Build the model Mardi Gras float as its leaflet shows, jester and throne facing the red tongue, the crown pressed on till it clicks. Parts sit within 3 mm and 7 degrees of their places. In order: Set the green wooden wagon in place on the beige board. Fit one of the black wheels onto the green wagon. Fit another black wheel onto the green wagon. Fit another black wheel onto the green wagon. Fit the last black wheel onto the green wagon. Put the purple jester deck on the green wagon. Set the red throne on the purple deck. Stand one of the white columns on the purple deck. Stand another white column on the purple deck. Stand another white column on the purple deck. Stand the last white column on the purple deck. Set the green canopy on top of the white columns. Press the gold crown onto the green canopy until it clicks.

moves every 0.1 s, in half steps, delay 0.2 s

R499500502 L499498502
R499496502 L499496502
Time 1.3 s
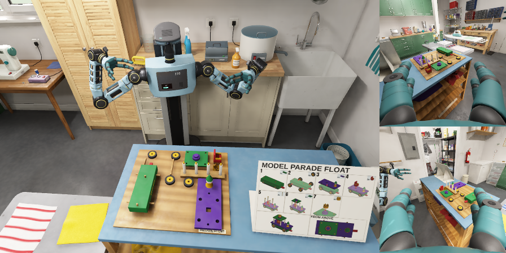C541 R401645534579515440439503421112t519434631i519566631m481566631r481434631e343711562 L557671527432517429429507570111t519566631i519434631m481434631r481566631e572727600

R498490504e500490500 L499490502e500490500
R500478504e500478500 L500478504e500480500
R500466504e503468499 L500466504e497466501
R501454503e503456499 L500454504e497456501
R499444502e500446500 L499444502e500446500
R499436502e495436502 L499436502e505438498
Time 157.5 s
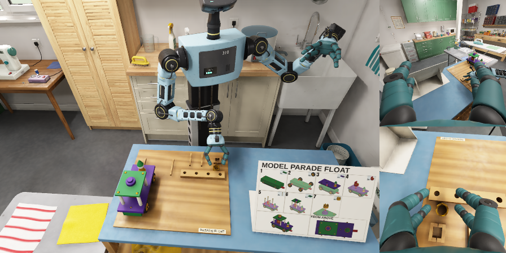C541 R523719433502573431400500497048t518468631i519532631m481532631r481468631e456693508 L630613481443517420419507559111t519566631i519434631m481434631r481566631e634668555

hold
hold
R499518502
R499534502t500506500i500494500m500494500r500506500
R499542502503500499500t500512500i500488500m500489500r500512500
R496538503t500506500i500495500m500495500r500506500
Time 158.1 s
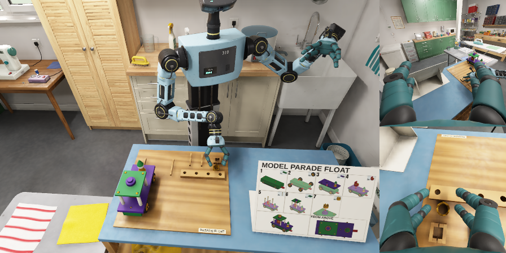C541 R523721433502573432400500497048t518468631i519532631m481532631r481468631e456693509 L630613481443517420419507559111t519566631i519434631m481434631r481566631e634668555

R496524503t500507498i500488497m500488497r500512497
Rt500503500i500496500m500496500r500504500
R497502501t500508498i500488497m500488497r500512497
R497502501t500516495i500477491m500474490r500526490
Rt500522490i500468482m500464481r500536481
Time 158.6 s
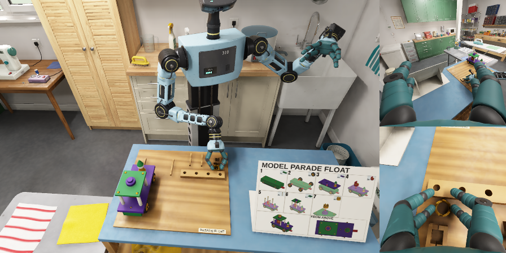C541 R523727433503574432400501497025t518479630i519520630m481523631r481477630e456693510 L630612481443517420419507559111t519566631i519434631m481434631r481566631e634668555

Rt500513494i500479489m500469485r500531485
Rt500489505i500517507m500499501r500501501
R497506501500500500500t500487506m500501502
Rr500498503
R496502498m500498501
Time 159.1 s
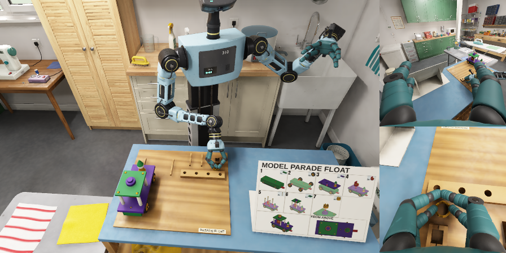C541 R523727433503574432400501497000t518490626i519503624m481520630r481482629e456693510 L630612481443516420419507559111t519566631i519434631m481434631r481566631e634668555

R496484498t501499500
R493460496e497500489
R481426493m500497500r500503500e493498483
R466402487r500503499e487494478
R440390476500502500500m500496499r500504499e476490477
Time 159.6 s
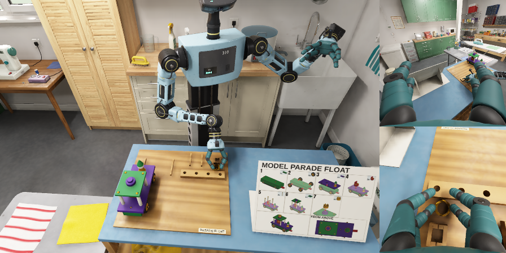C541 R523723433503574432400501497024t519480631i519520631m481522632r481478633e456693508 L630613480443517420419507559111t519566631i519434631m481434631r481566631e634668555

R417392464500504500500e467488472
R394402453499506502500r500504498e455484473
R383414447499506502500e448480474
R375426445499506502500m500496498r500505498e443476480
R372434444499506502500e442474482
